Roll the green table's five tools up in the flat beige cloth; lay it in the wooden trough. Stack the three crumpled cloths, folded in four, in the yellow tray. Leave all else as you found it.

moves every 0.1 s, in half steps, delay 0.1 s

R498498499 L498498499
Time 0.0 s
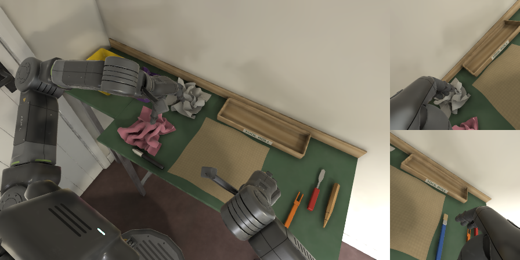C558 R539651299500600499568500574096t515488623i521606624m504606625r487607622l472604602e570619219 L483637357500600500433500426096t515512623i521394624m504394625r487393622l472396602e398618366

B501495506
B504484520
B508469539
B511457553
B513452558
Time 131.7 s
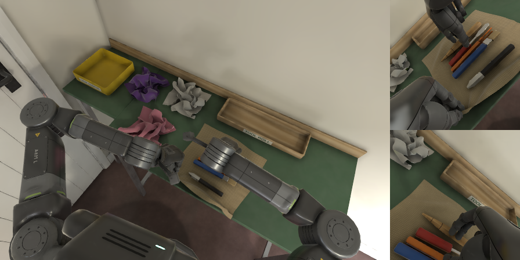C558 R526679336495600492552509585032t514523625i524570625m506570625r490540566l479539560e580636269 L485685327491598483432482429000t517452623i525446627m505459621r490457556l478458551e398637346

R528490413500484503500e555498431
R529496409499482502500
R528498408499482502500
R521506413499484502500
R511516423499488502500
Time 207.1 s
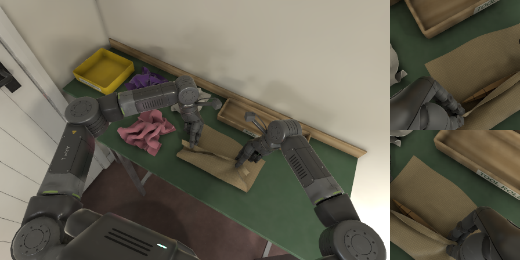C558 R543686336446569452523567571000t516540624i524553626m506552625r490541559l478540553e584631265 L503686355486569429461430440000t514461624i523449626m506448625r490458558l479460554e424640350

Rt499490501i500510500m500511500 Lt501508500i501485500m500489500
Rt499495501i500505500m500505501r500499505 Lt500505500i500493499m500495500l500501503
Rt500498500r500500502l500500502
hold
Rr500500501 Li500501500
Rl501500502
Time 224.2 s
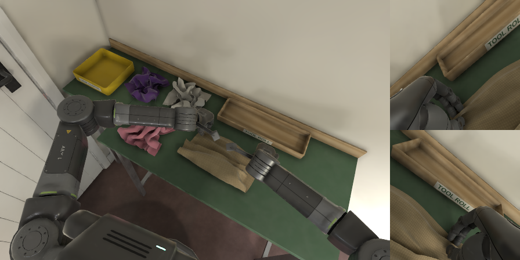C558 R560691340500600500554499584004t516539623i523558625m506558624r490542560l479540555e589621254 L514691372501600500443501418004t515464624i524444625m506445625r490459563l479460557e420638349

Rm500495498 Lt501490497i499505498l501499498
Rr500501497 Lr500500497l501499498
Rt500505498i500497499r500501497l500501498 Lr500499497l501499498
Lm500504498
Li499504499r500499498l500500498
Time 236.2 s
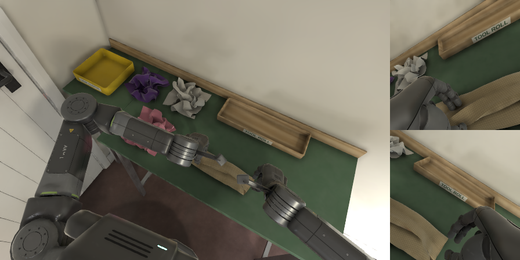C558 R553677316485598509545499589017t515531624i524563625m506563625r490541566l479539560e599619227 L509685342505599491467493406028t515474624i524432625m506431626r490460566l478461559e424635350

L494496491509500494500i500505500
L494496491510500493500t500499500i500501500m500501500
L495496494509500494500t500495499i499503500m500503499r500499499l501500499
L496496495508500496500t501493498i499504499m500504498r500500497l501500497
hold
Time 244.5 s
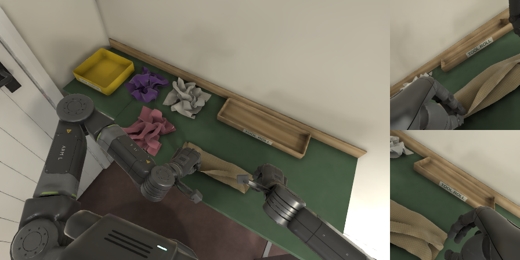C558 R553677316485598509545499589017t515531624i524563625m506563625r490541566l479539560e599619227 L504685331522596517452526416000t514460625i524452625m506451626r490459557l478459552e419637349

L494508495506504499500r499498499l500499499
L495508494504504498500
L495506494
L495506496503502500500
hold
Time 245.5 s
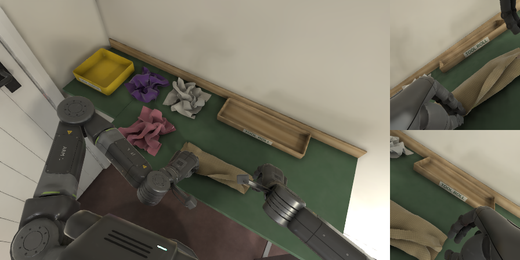C558 R553677316485598509545499589017t515531624i524563625m506563625r490541566l479539560e599619227 L503688331523595520450530419000t514460625i524452625m506451626r490457556l478458551e418639349

hold
hold
Lt502489496i498503498m500504497r500500501l500501501
Lt501499499i500495501m500496499r501503503l501503503
Lt501507500i501489501m500489500r500502506l501502507
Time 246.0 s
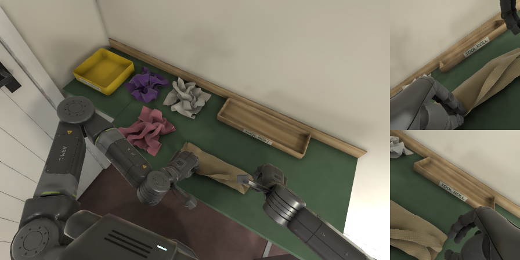C558 R553677316485598509545499589017t515531624i524563625m506563625r490541566l479539560e599619227 L503688331523595520450530419000t514459625i524451625m507449625r490458557l478459552e418639349

Lt501509500i500487501m499488500r500502509l501502507
Lt500509500i499488500
Lt500504500i499495500m500496500
Ll500500501
hold
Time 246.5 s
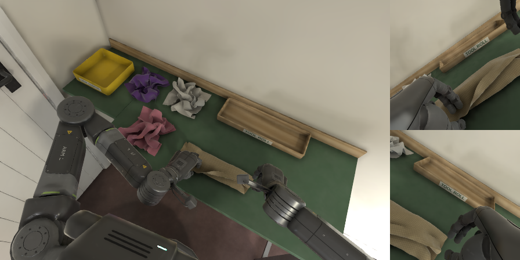C558 R553677316485598509545499589017t515531624i524563625m506563625r490541566l479539560e599619227 L503688331523595520450530419016t515468625i524438626m506438625r490460566l478461559e418639349

hold
R504498495 L504498495498498499500
R509498492e500494487 L509498492496498499500
R517496488e502500481 L517498485493496502500
R521494486e502500474 L522496481492494501500
R525496484e505506471 L524498478492494501500
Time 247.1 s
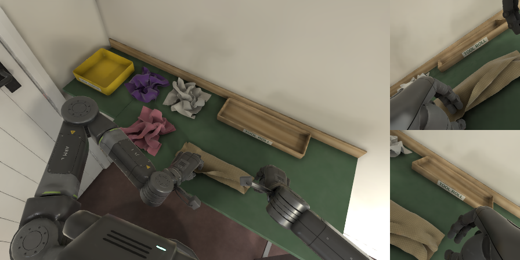C558 R557676314485598509545499589017t515531624i524563625m506563625r490541566l479539560e599619223 L507687328522596517452526416016t515468625i524438626m506438625r490460566l478461559e423639349

R522498484 L525498481492494501500
R521496486 L523496483492494501500
R521498486 L525496484492492501500
R521496486 L525494484492492501500
R520496487 L527492488493492500500e539496495
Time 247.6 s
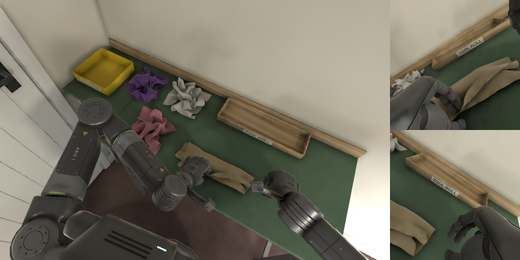C558 R562676311485598509545499589017t515531624i524563625m506563625r490541566l479539560e600620218 L513687324521597511457520412016t515468625i524438626m506438625r490460566l478461559e431640349

R517498488 L527492488493492500500e538494494
R517498488 L526492489493490500500
R517496488 L527492488494492501500
R516496489 L527494488494494501500
R512498491 L529494489496494499500
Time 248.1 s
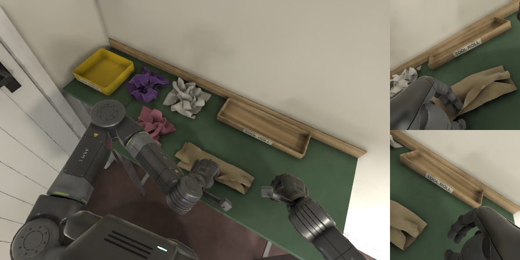C558 R567676308485598509545499589017t515531624i524563625m506563625r490541566l479539560e601623212 L520686321519598507463514408016t515468625i524438626m506438625r490460566l478461559e441640347

R510498493 L526494489
R509498492 L526494489500496500500
R508496493 L523494490499496502500
R505496494 L518494493
R504498495 L511496496
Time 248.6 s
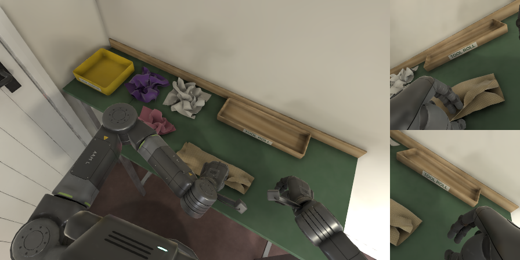C558 R571676306485598509545499589017t515531624i524563625m506563625r490541566l479539560e601624208 L527685318518598506467512406016t515468625i524438626m506438625r490460566l478461559e451640345

hold
hold
R497496500
hold
hold
hold
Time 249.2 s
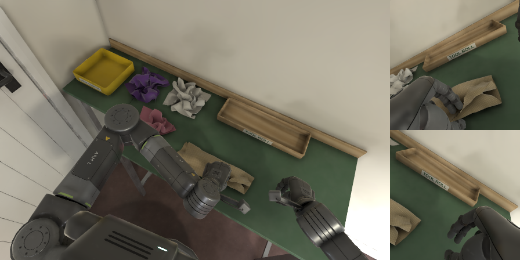C558 R571676306485598509545499589017t515531624i524563625m506563625r490541566l479539560e601624207 L528685318519598506467512406016t515468625i524438626m506438625r490460566l478461559e452640344

hold
R496498499
hold
hold
hold
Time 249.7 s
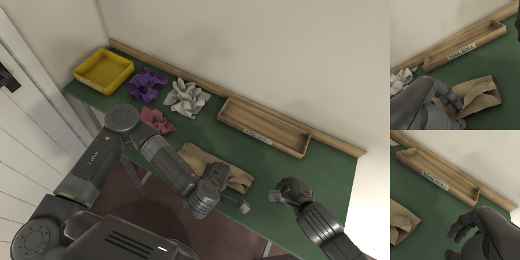C558 R571676306485598509545499589017t515531624i524563625m506563625r490541566l479539560e601624207 L528685318519598506467512406016t515468625i524438626m506438625r490460566l478461559e452640344

R502496497 L502496497498500499500
R509496494500500503500 L508496496497500498500
R519496492502500504500 L515496494e511496496
R524496488502500504500 L520496493496500499500e515494494
R528496486502500504500 L523494493496500499500
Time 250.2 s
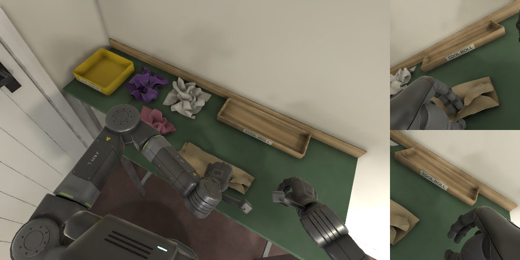C558 R573676305483598509545499589017t515531624i524563625m506563625r490541566l479539560e601625205 L530685318519598504467510406016t515468625i524438626m506438625r490460566l478461559e453640344

R527496488502500504500 L524496491494500498500
R526496489 L521498489497502498500
R526496489502500501500 L521498489497504498500
R527496488 L520498487497504498500
R526496489 L520498487498504499500
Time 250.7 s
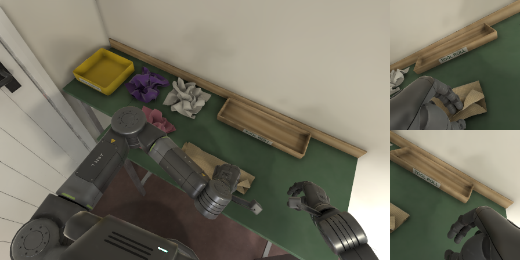C558 R580676302481598511545499589017t515531624i524563625m506563625r490541566l479539560e601628199 L536684315520598500466507406016t515468625i524438626m506438625r490460566l478461559e457640342

R519496492 L515500481498506499500
R513496493 L508498476500506500500
R506496495 L498496476500506500500
L493492477500506500500
L489488481497506500500
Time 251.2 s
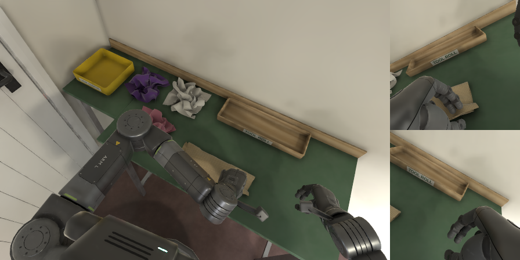C558 R585675300481597511545499589017t515531624i524563625m506563625r490541566l479539560e600629195 L540684310521598498462506408016t515468625i524438626m506438625r490460566l478461559e461641340

R494498501 L485482486497506500500
L486484495499506502500
R494498501 L490488497499504502500e495488504
L494492498
hold
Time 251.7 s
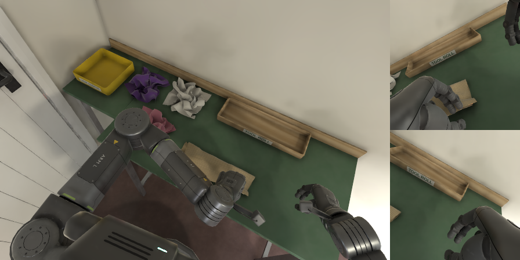C558 R585675301481597511545499589017t515531624i524563625m506563625r490541566l479539560e600629196 L537681307519598496457504410016t515468625i524438626m506438625r490460566l478461559e459639341

hold
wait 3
L494498501
hold
hold
L498498499
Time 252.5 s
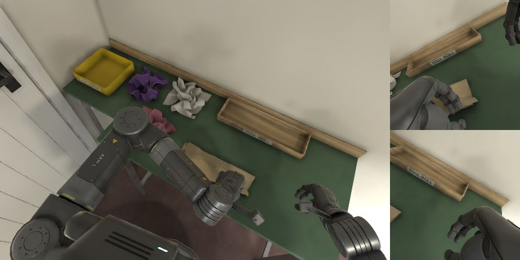C558 R585675301481597511545499589017t515531624i524563625m506563625r490541566l479539560e600629196 L537681307519598495457504410016t515468625i524438626m506438625r490460566l478461559e459639341

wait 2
R489496504502500501500t500494500i500506500m500506500 L491492508498500499500t500505500i500495500m500495500
R478496509t500489500i500511500m500512500 L485484516497502498500t500510500i500490500m500490500
R463496515500502503500t500484500i500516500m500516500 L477476530495502496500t500515500i500485500m500485500
R455496519502502504500t500482500i500518500m500518500e504486528 L472472537496502495500t500518500i500483500m500483500
R452496524502502504500t500481500i500518500m500518500e504484534 L468474539496502495500t500519500i500482500m500482500
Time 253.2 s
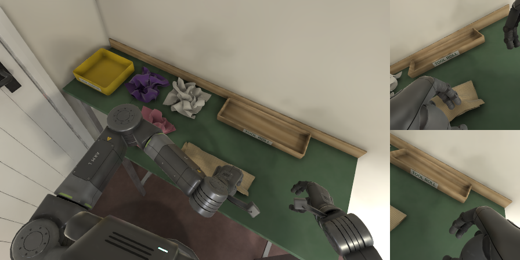C558 R579675303479597512546499589048t515516624i524579625m506579625r490541566l479539560e601628199 L534677313521597493456503410044t515482625i524424626m506423626r490460566l478461559e451638344

R450496522502502504500t500481500i500518500m500518500e502484534 L468480536496502495500t500519500i500482500m500482500
R447500523502502504500t500481500i500518500m500518500e502484537 L470488533495502496500t500518500i500484500m500482500
R448498526t500484498i500515499m500516500 L470494533497502498500t500518498i500486499m500482499
R447498527502502501500 L470498530497502498500i500491499m500488500
R445496526500502503500i500504499 L470498530498502496500i500493499
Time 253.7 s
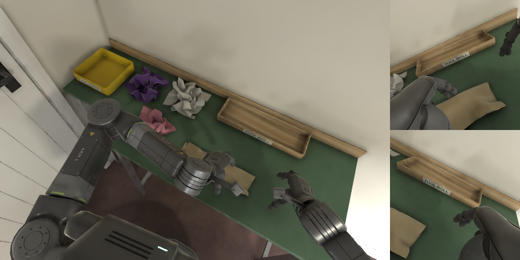C558 R566675310476596514547499588096t515489623i524605625m507605625r490541566l479539560e601623210 L526675321524596489455502411096t515510624i524399625m507396625r490460566l478461559e438639348

R445496526502502504500 L470498530498502496500i500495499m500498500
R445498526 L469498531498502496500e445500506
R445498526503500502500 L469498531497502498500
R445498526 L470498530497502498500
R445498526500502503500e491482558 L468498529498502496500
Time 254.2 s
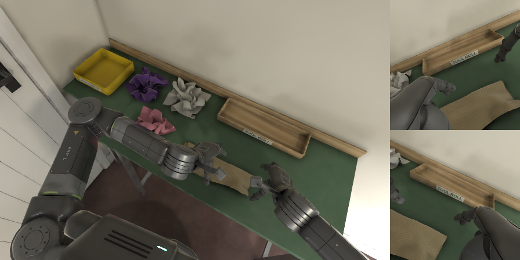C558 R553675316474595515548499588096t515488623i524605625m507606625r490541566l479539560e600621223 L519675329527595487453501412096t515512623i524394624m507394625r490460566l478461559e424640349

R446498524500502503500e485484556 L468498529498502496500
R448496526502502504500e484484553 L469498531
R448498526e484490553 L470498530497502498500
R449498524 L473498529
R454498520500500503500 L475498526498502496500
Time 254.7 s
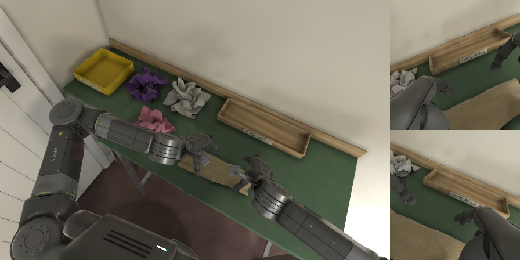C558 R539675323472595516549500587096t515488623i524605625m507606625r490541566l479539560e596617237 L512675337529594484452500412096t515512623i524394624m507394625r490460566l478461559e411641348

R465498516 L480500520
R477498510502502501500 L486498512
R489498504
R494498501502500501500 L498496499500500500500
hold
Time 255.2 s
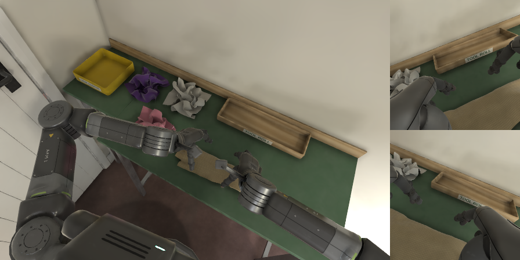C558 R534675326471594517550500587096t515488623i524605625m507606625r490541566l479539560e594617243 L509675340530594483451500413096t515512623i524394624m507394625r490460566l478461559e406642348

hold
hold
R500498497
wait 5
R501498498
L501498498
hold
R500498497
